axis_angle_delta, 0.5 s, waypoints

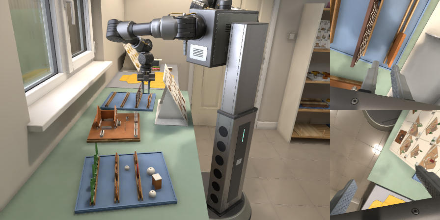R 372 -106 345, 0 0 -100, 0 100 0, 110. L 426 229 119, 0 0 -100, -52 -85 0, 24. Base. Camera -851 1136 636, 71 -59 -38, -63 -77 3

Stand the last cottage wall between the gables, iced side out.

right position: 0.0 0.0 0.0
left position: 1.0 -3.1 -2.3; rotation: -0.02 -0.04 -1.00 9.0
base: 0.0 0.0 0.0
